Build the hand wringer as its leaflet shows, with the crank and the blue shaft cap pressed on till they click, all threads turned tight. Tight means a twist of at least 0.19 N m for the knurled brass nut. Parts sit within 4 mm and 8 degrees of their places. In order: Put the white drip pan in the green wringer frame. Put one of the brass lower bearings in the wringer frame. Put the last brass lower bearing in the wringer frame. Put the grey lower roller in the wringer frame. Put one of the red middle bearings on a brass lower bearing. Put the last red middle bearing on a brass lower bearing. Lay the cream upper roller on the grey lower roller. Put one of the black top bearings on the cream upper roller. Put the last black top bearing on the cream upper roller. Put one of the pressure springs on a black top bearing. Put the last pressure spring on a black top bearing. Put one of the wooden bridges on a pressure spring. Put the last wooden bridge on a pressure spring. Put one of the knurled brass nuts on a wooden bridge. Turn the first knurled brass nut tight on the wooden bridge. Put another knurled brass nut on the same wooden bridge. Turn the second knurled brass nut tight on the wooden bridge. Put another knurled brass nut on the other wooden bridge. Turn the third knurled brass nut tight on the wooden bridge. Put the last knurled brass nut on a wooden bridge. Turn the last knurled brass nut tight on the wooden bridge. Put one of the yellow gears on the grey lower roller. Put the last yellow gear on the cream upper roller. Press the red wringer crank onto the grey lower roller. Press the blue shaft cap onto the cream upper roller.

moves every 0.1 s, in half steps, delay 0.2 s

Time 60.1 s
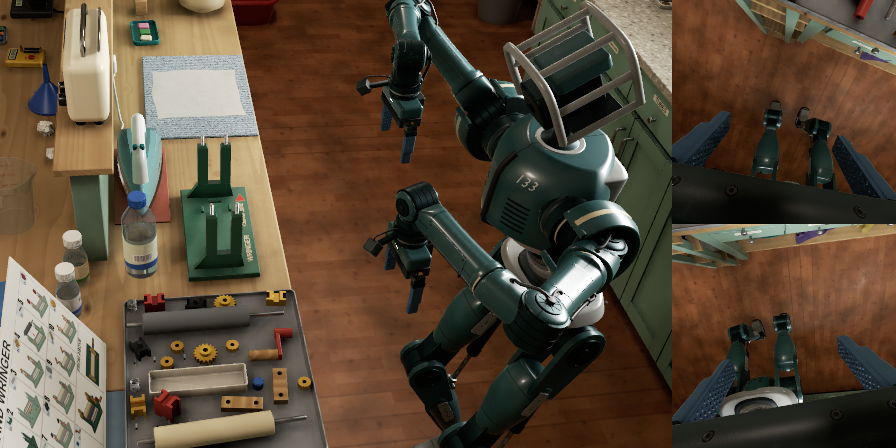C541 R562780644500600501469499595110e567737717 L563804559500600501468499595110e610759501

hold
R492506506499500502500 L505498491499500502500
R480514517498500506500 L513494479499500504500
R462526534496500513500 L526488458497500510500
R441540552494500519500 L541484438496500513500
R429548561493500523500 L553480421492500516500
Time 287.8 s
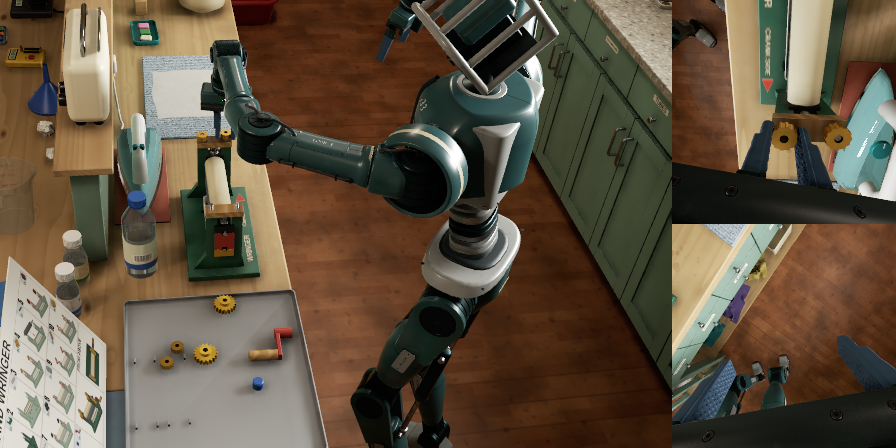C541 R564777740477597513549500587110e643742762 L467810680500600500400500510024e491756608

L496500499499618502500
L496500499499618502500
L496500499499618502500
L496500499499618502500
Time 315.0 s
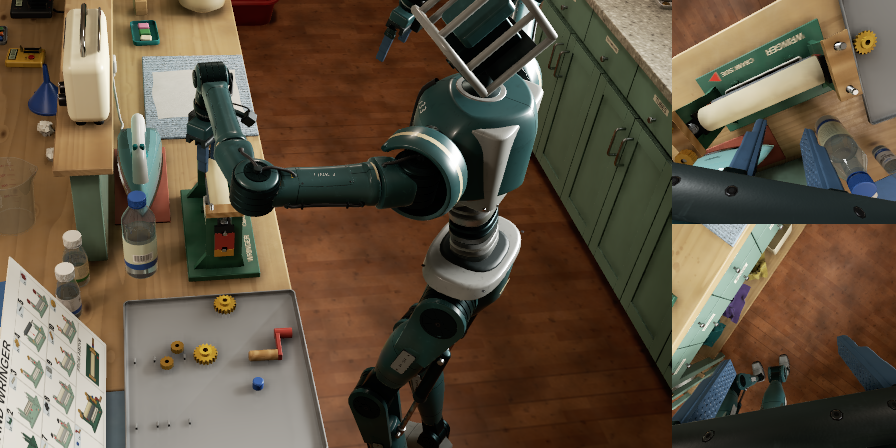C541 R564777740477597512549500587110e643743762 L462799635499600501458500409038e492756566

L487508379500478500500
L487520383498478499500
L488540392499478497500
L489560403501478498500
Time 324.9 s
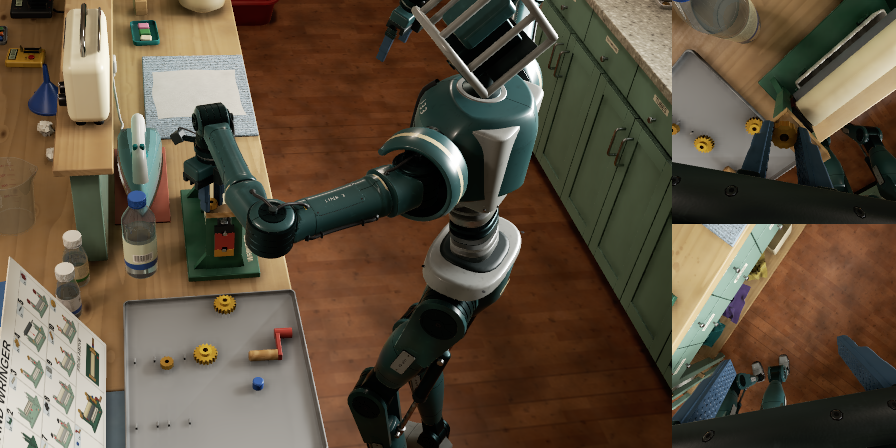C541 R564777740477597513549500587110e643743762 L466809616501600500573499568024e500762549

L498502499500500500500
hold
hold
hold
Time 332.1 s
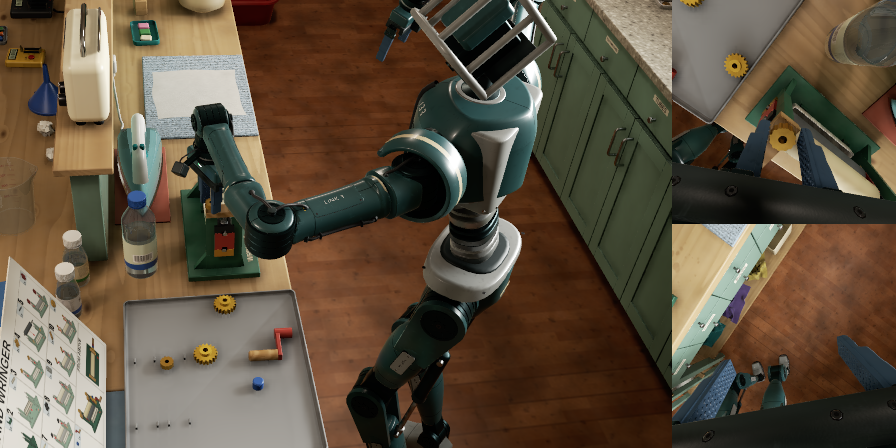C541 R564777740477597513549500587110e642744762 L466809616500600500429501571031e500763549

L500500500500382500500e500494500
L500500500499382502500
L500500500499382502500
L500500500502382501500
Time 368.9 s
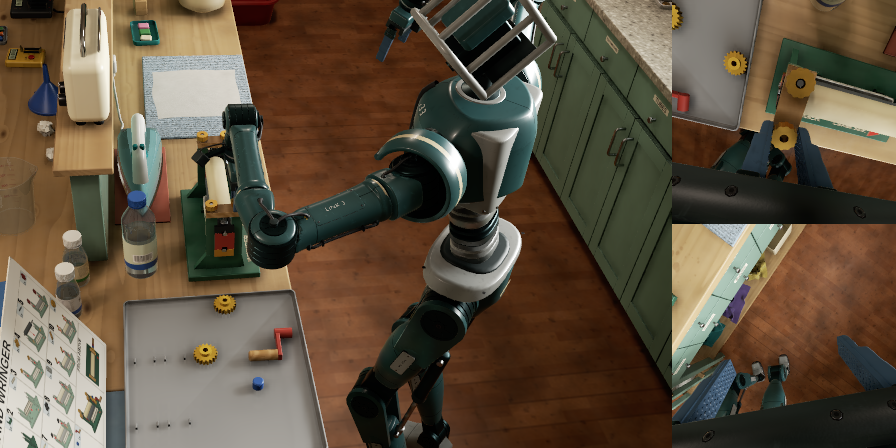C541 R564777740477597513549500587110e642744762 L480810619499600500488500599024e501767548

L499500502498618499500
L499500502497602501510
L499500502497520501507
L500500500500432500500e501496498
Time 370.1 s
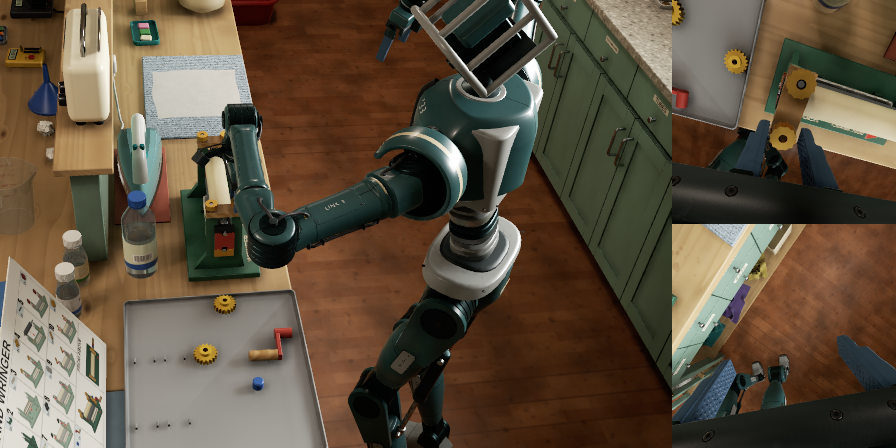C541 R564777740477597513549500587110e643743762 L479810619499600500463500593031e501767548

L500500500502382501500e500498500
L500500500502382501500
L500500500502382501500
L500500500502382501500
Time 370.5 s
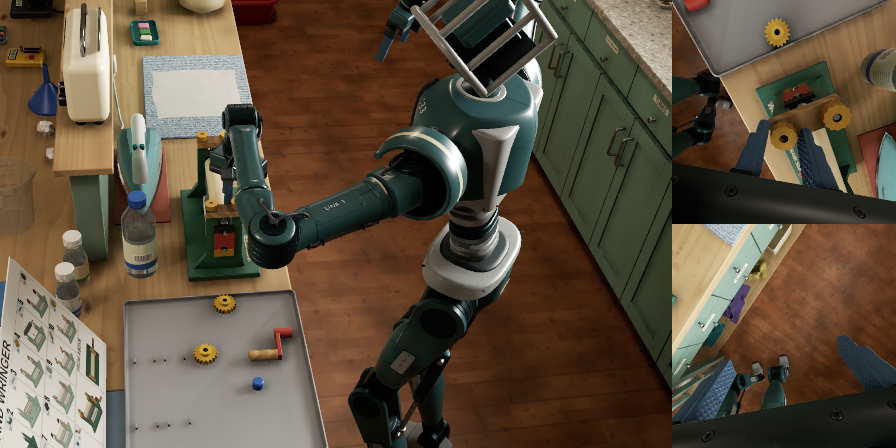C541 R564777740477597513549500587110e643743762 L480810619499600500405499530031e501767548

L500500500502382501500
L500500500502382501500e500496500
L500500500502382501500
L500498500502382501500
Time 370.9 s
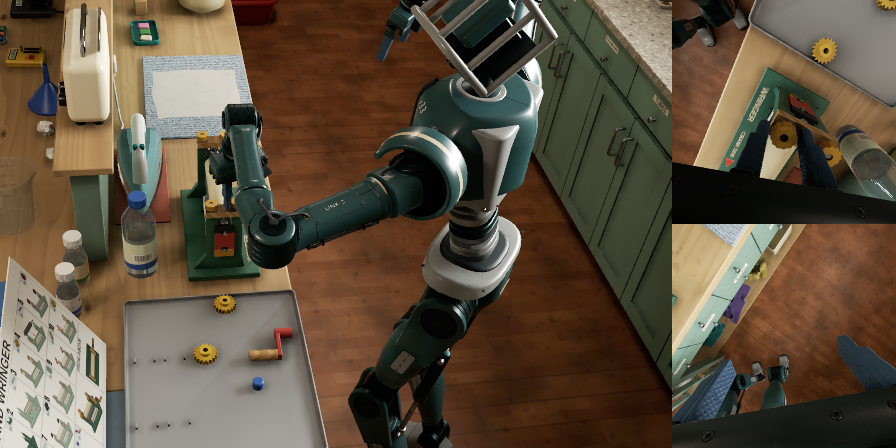C541 R564777740477597513549500587110e643743762 L479810619499600500416499445031e501768548

L500500500502382501500
L500500500502382501500
L500500500500382500500
L500500500500382500500e497496501
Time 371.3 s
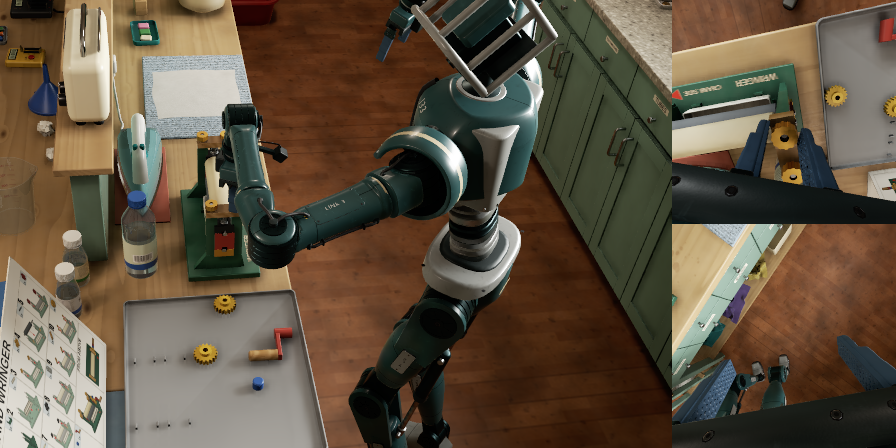C541 R564777740477597513549500587110e643743762 L479810619499600500489500401031e501767548

L500500500502382501500
L500500500502382501500
L500500500502382501500
L500500500502390501500
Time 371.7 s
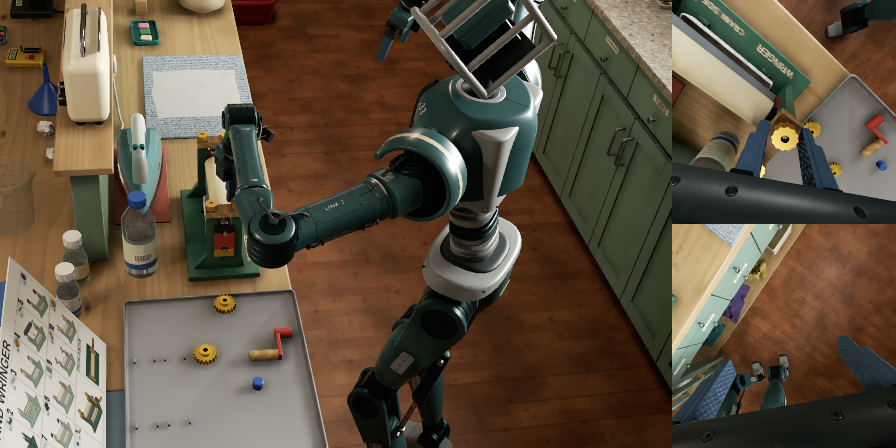C541 R564778740477597513549500587110e643744762 L479810619499600500570500428031e501767548

L500500500502432501500
L500500500500474500500
hold
hold
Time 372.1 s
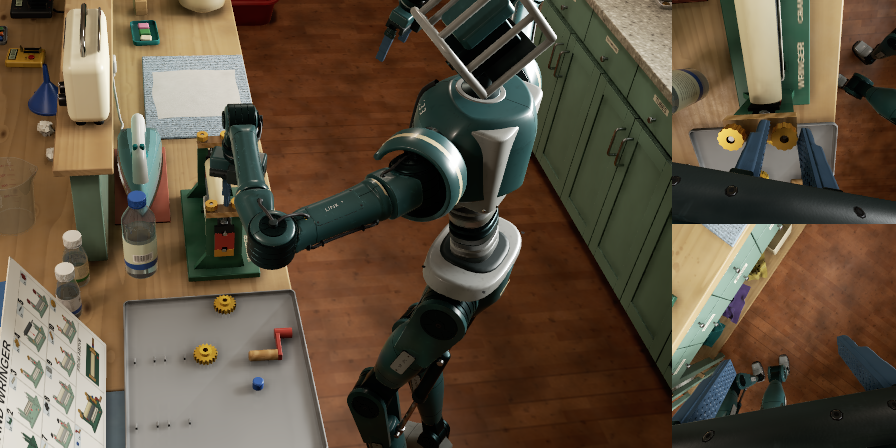C541 R564777740477597513549500587110e642743762 L480810619499600500600501493031e501768548

L500500500500550500487
L500500500498600499500e501496498
L500500500498616499500
L498500499498618499500
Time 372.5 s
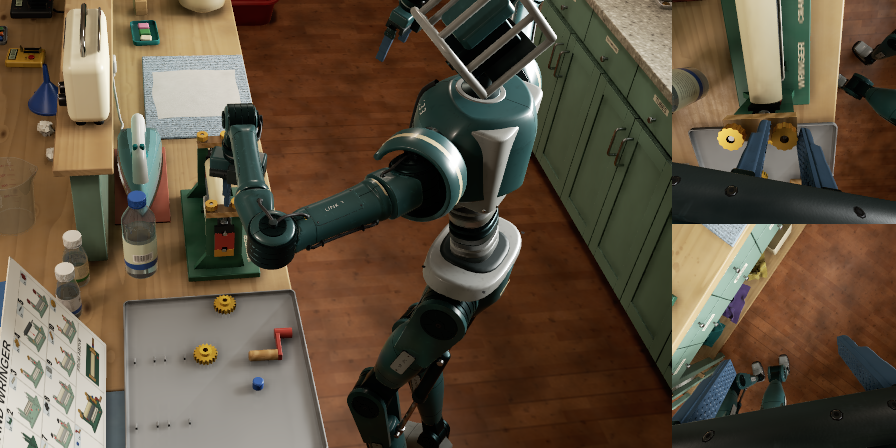C541 R564777740477597513549500587110e642743762 L480810619500600500598500482025e501768548

L498500499498618499500
L498500499498618499492
L498500499498618499500
L497500501498618499500e497496501
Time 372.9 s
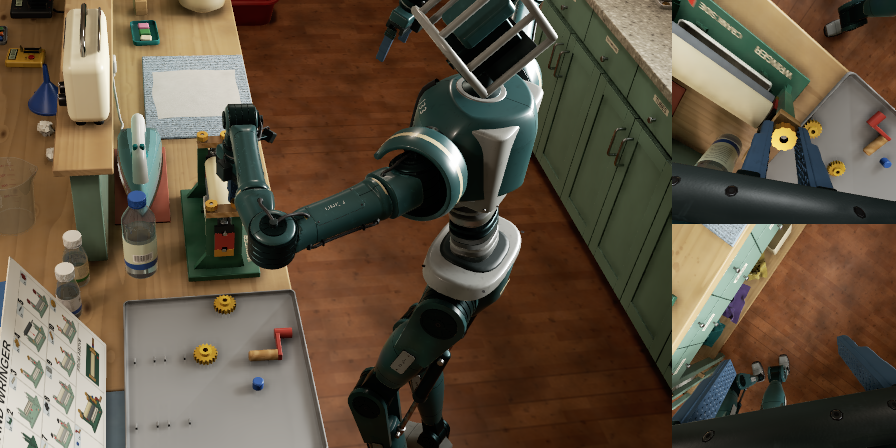C541 R564777740477597513549500587110e643743762 L480810619500600500549500413024e501768548

L497500501497620501500
L497500501497618501500
L497500501497618501500
L497500501497618501500
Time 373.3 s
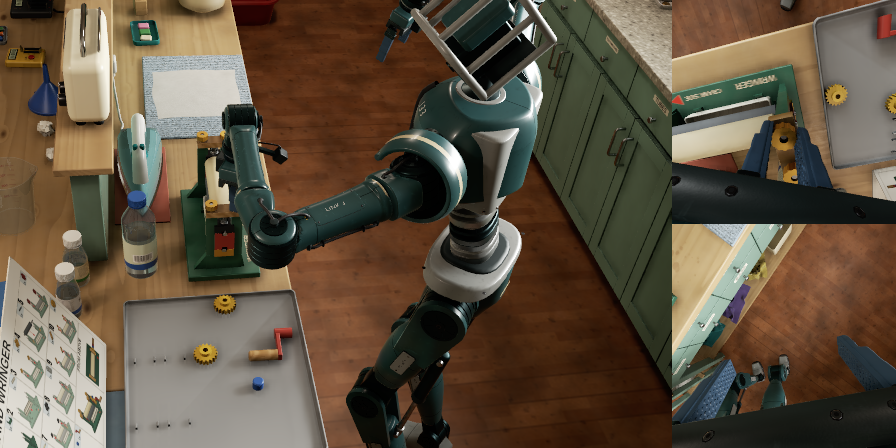C541 R564778740477597513549500587110e642744762 L480810619500600500463500407024e501767548

L497500501497620501500e499494502
L499500502497618501500
L499500502498618499500
L499500502498618499500
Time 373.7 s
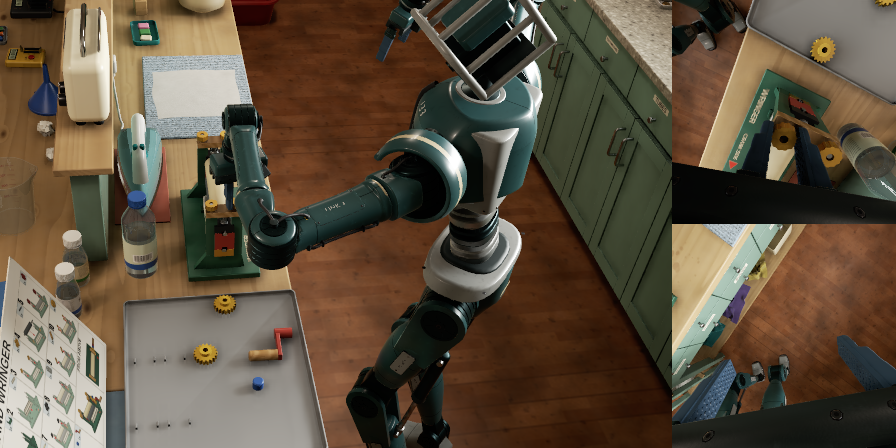C541 R564777740477597513549500587110e642744762 L480810619500600500405500469024e501767548

L499500502498620499500
L499500502498618499500
L499500502498618499500
L499500502498620499500e499496502
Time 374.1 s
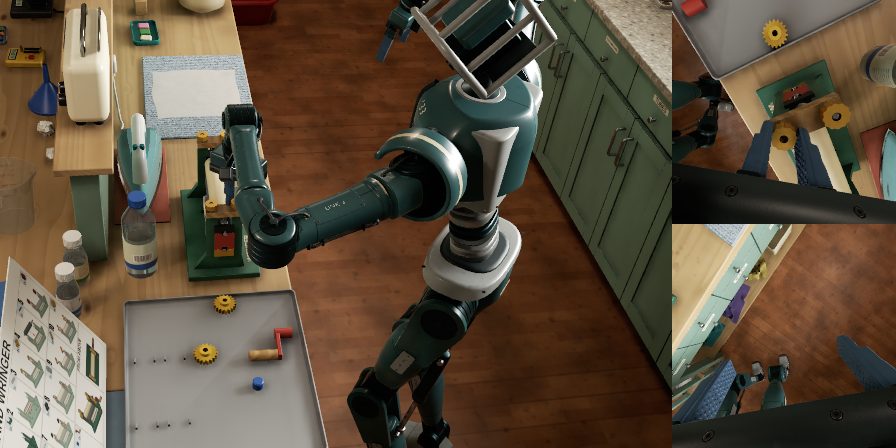C541 R564777740477597513549500587110e642743762 L480810619499600500416500554024e501767548

L499500502498618499500
L499500502496618499500
L500500500496618499500
L500500500496618499500
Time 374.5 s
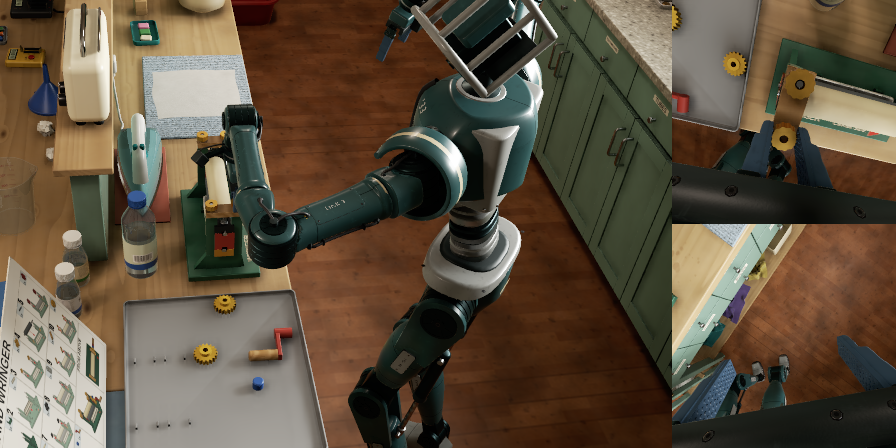C541 R564777740477597513549500587110e643743762 L479810619499600500488499599024e502767547

L500500500497618501500
L500500500497604501510
L500500500497522501507e497492501
L500500500499432502500
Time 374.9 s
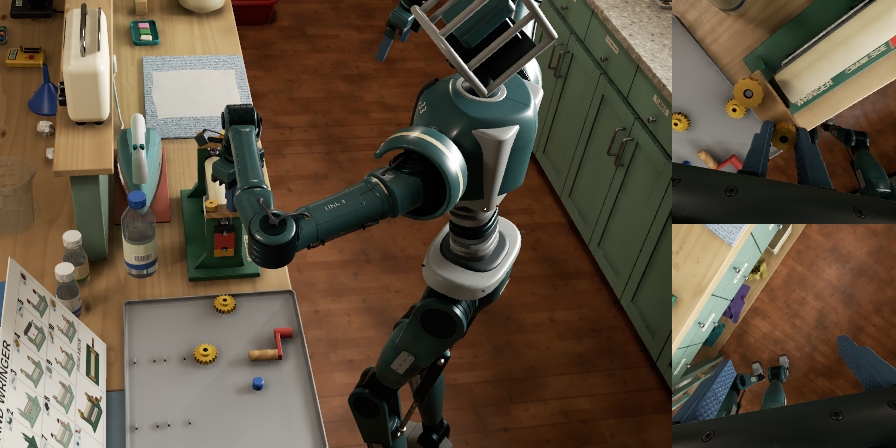C541 R564777740477597513549500587110e643743762 L480810619500600500569500573024e502767548

L500500500502390501500
L500500500502382501500
L500500500502382501500
L500500500502382501500
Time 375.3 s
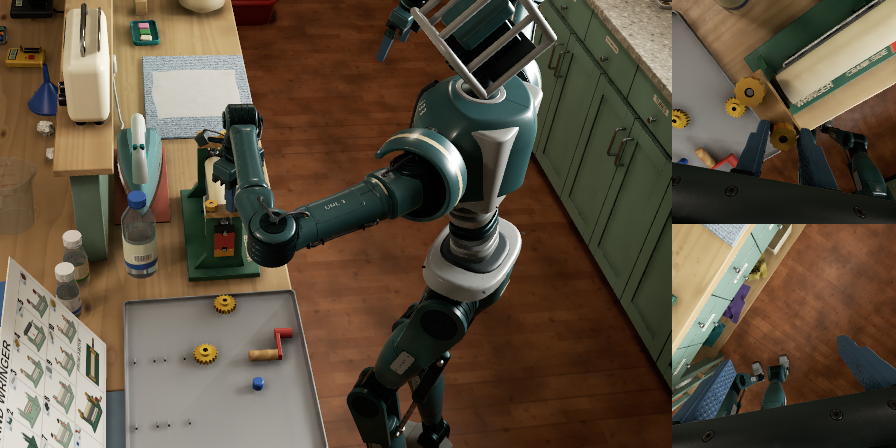C541 R564777740477597513549500587110e642744762 L480810619499600500548501588031e501766548

L500500500502380501500
L500500500502382501500
L500500500502382501500e501498498
L500500500502382501500
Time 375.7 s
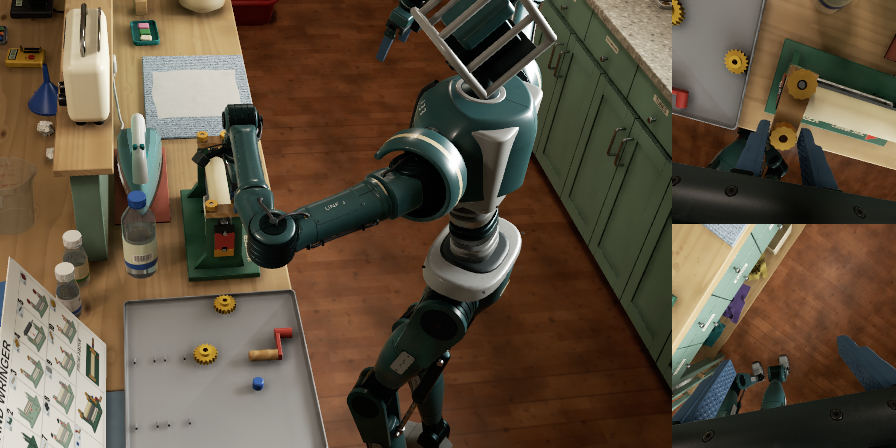C541 R564777740477597513549500587110e642744762 L479810619499600500462500593031e501767548

L500500500502382501500
L500500500502382501500
L500500500502382501500
L500500500502382501500e500496500
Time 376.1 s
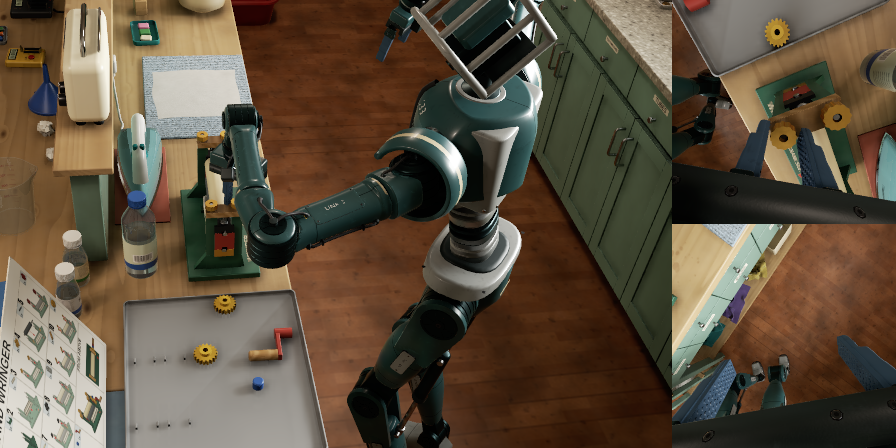C541 R564777740477597513549500587110e642743762 L480810619499600500405500530031e501767548

L500500500502382501500
L500500500502382501500
L500500500502382501500
L500500500502382501500
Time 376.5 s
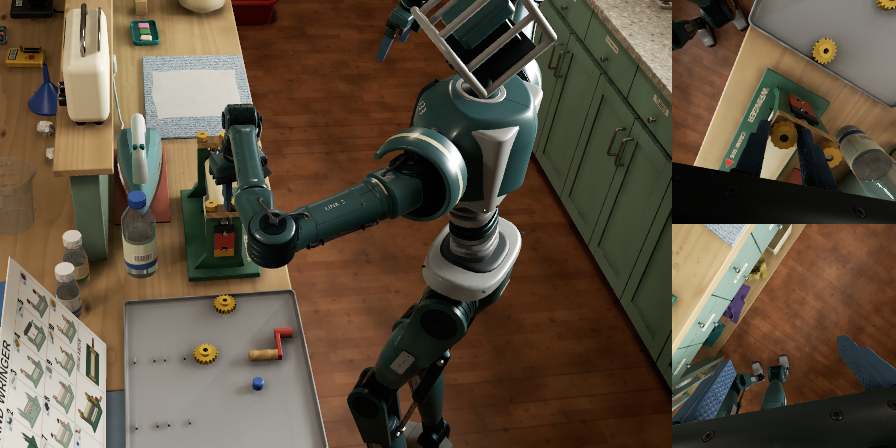C541 R564777740477597513549500587110e643743762 L479810619500600500416500446031e501767548

L500500500502382501500
L500500500500382500500e498494499
L500500500500380500500
L500498500502382501500
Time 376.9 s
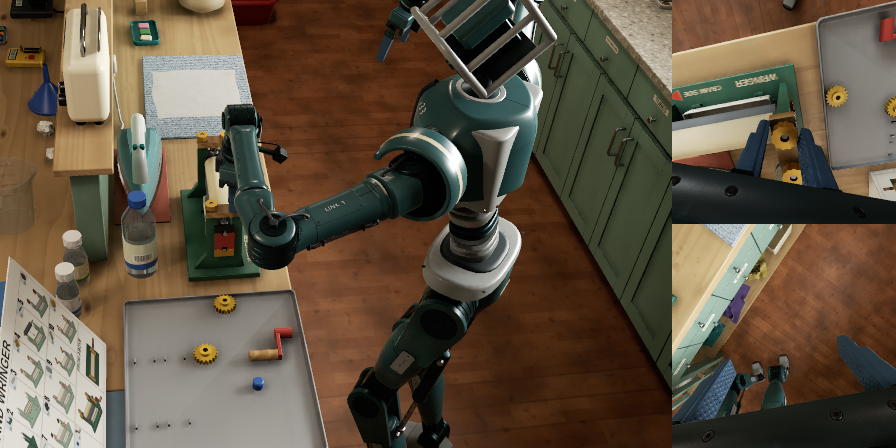C541 R564777740477597513549500587110e643743762 L480810619499600500488500401031e501768548

L500500500502382501500
L500502500502382501500
L500500500502382501500
L500500500502398501487
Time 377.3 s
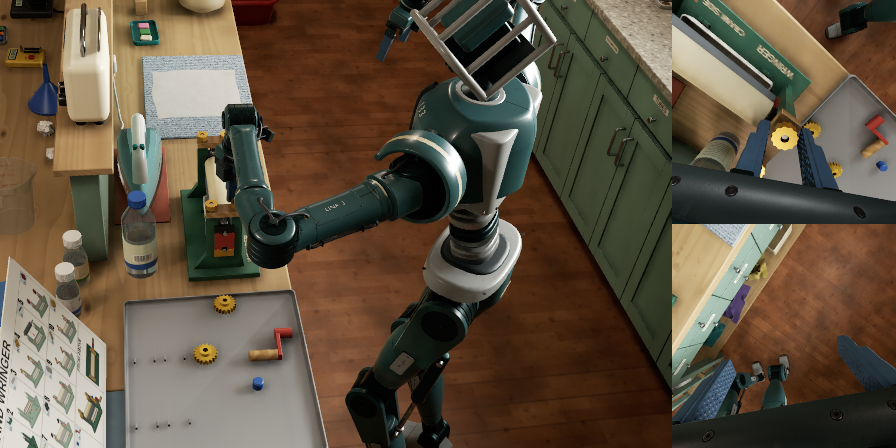C541 R564777740477597513549500587110e642744762 L479810619500600500570500428031e501767548

L500500500500480500500
L500500500498568499500
L498500499498610499500e500492500
L498500499498618499500
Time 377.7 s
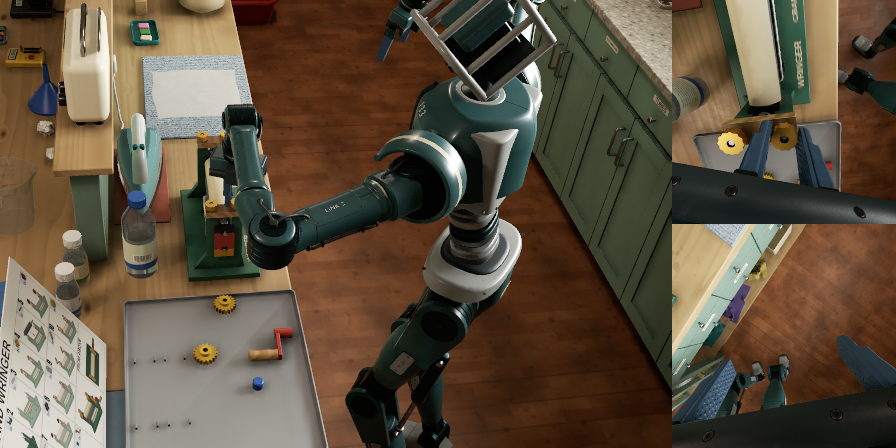C541 R564777740477597513549500587110e642744762 L480810619499600500598501478025e501768548

L498500499498618499500
L498500499498618499490
L498500499498618499500
L497500501498620499500
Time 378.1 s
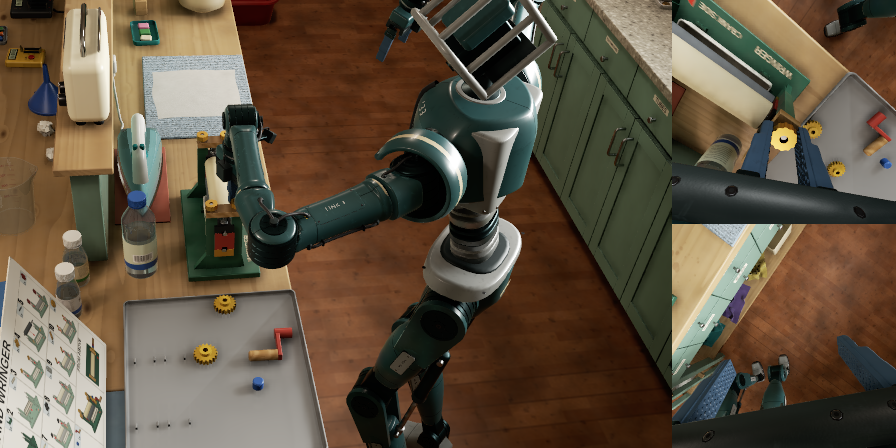C541 R564777740477597513549500587110e642744762 L480810619500600500549500413024e501767548

L497500501497620501500
L497500501497620501500
L497500501497618501500e499496502
L497500501496618501500
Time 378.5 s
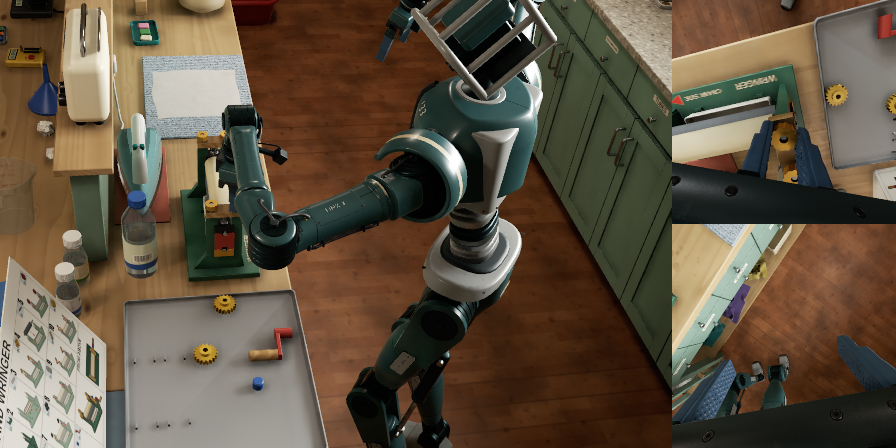C541 R564777740477597513549500587110e642744762 L480810619500600500464500407024e502768547

L497500501497620501500
L499500502497618501500
L499500502497618501500
L499500502498618499500
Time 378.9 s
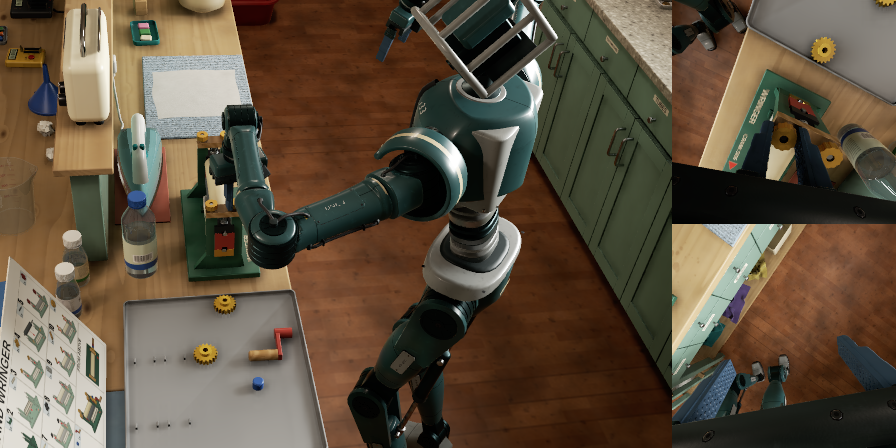C541 R564777740477597513549500587110e643743762 L480810619500600500405500469024e502767548

L499500502498620499500e499496502
L499500502498620499500
L499500502498618499500
L499500502498618499500
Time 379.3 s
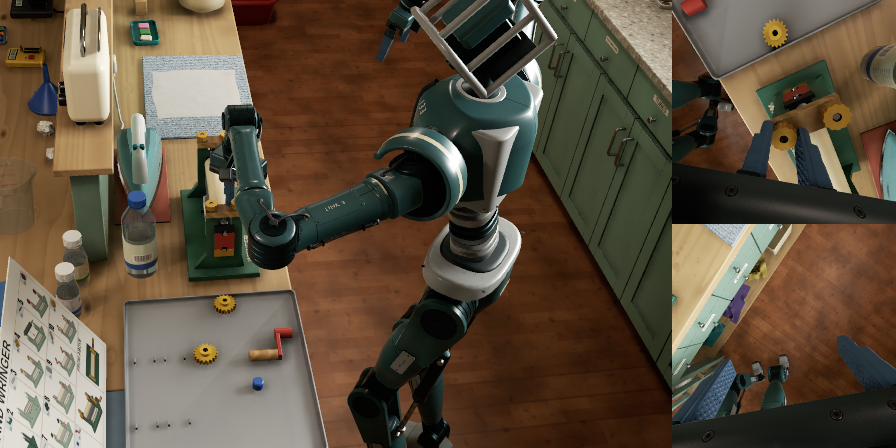C541 R564777740477597513549500587110e643743762 L480810619499600500416500554024e502767548

L499500502498618499500
L499500502496618499500
L500500500496618499500e497494501
L500500500496618499500
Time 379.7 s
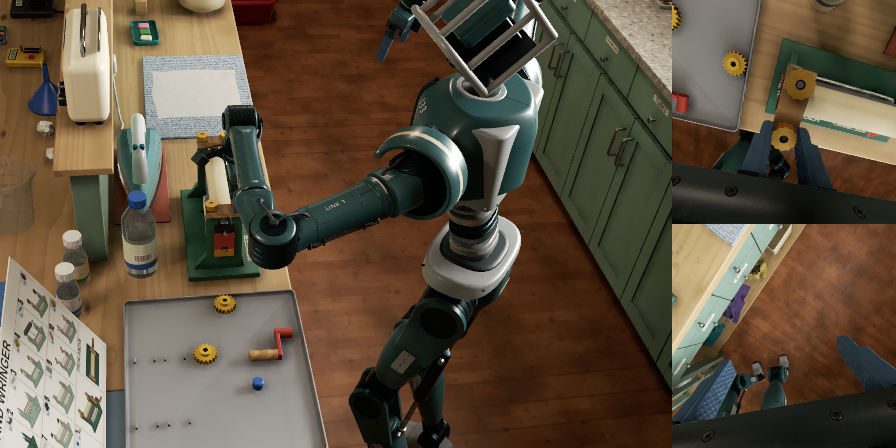C541 R564777740477597513549500587110e643743762 L479810619499600500488500599024e502767547

L500500500496620499500
L500500500497610501500
L500500500497568501500
L500500500497526501500
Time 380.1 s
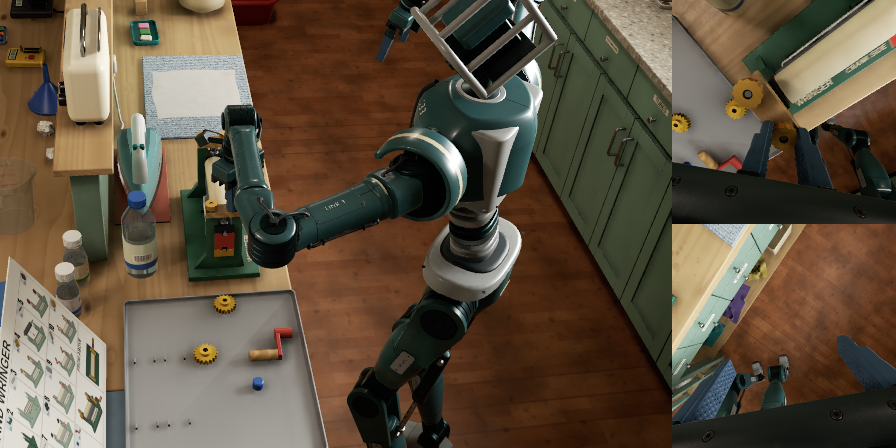C541 R564777740477597513549500587110e643743762 L479810619500600500569500572024e501767548

hold
hold
L500500500499450502510
L500500500499402502507
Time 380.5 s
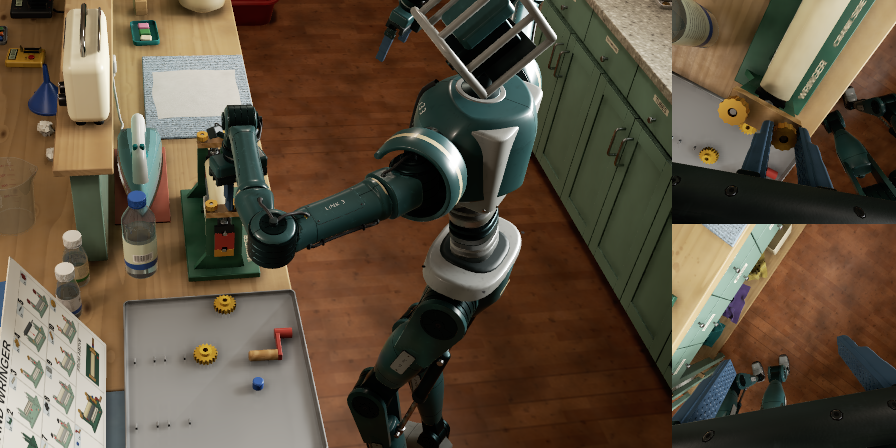C541 R564777740477597513549500587110e643743762 L480810619500600500588500548024e501767548

L500500500501384503500
L500500500501382503500e500496500
L500500500502382501500
L500500500502380501500
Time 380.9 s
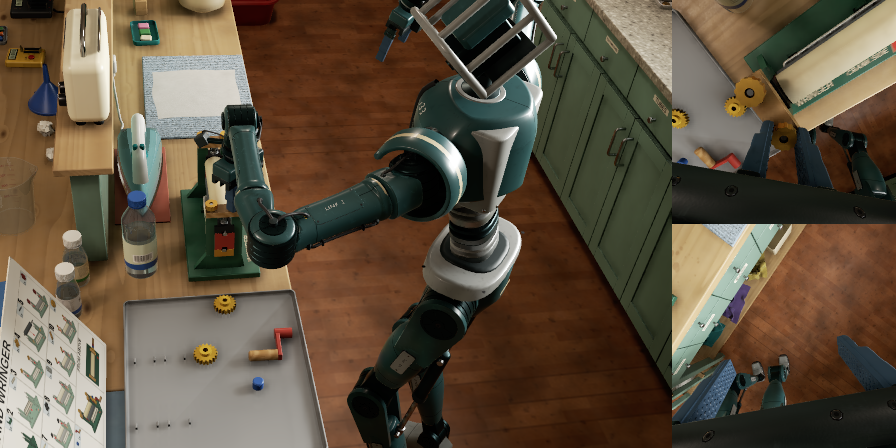C541 R564777740477597513549500587110e642743762 L479810619500600500548500588025e501767548

L500500500502382501500
L500500500502382501500
L500500500502382501500
L500500500502382501500e500496500
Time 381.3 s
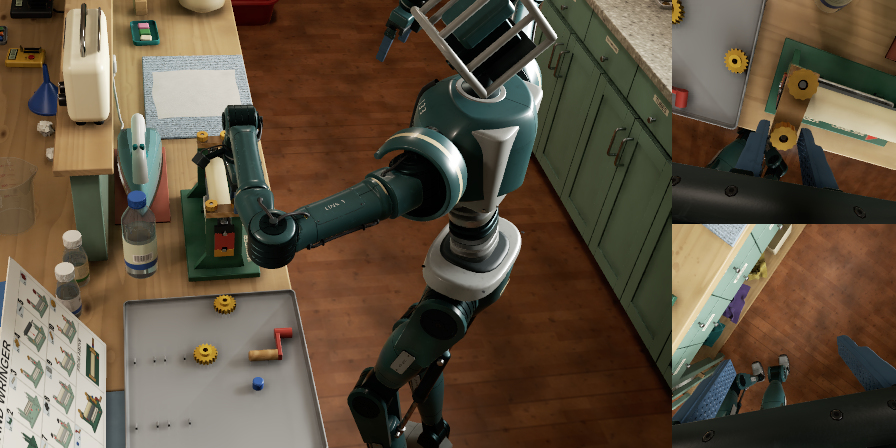C541 R564777740477597513549500587110e643743762 L480810619499600500463500593031e501767548

L500500500502382501500
L500500500502382501500
L500500500502382501500
L500500500502382501500
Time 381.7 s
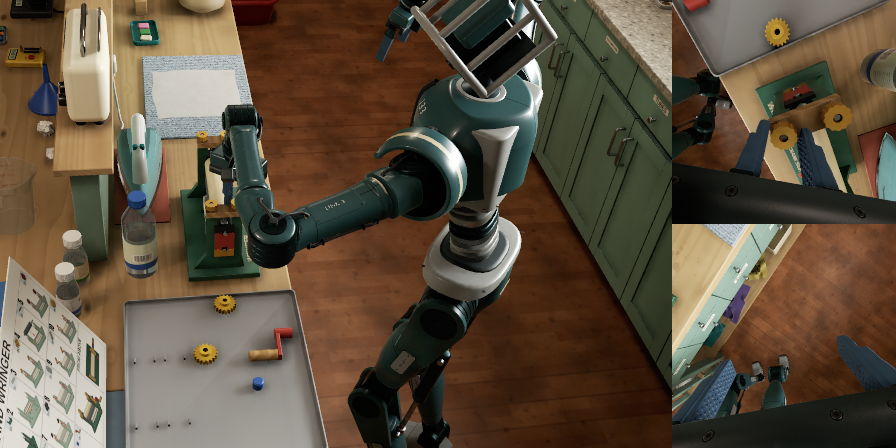C541 R564777740477597513549500587110e643743762 L480810619499600500405499530031e501767548

L500500500502382501500
L500500500502382501500e500498500
L500500500502382501500
L500500500502382501500
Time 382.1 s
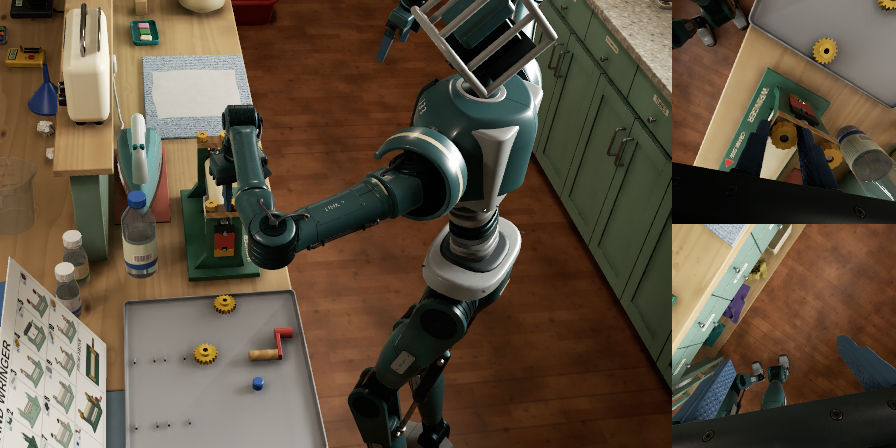C541 R564777740477597513549500587110e643743762 L480810619499600500416499445031e502768548

L500500500500382500500
L500500500500382500500e497494501
L500500500502382501500
L500498500502382501500
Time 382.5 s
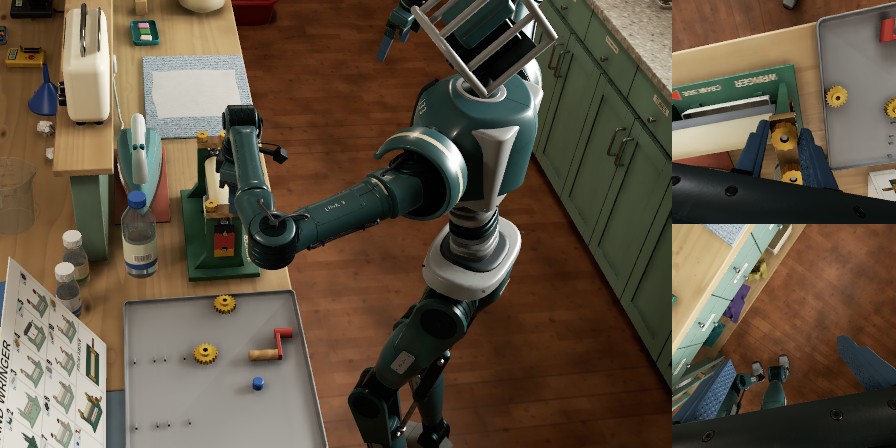C541 R564777740477597513549500587110e643743762 L480810619499600500489500401031e501768548

L500500500502382501500
L500502500502382501500
L500500500502382501500
L500500500502390501500
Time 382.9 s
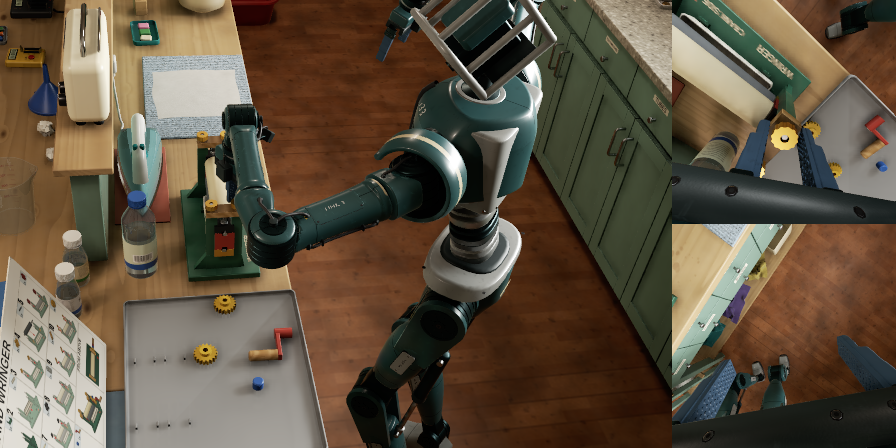C541 R564777740477597513549500587110e642744762 L479810619499600500570500428031e501767548

L500500500500432500500
L500500500500476500500
hold
hold
